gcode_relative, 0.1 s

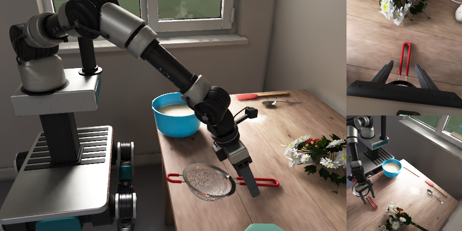R 413 599 26, 1 42 -91, 100 6 4, 76. Camera 988 308 579, -87 12 -48, 15 99 -1

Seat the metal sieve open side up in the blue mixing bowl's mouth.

G4 P0
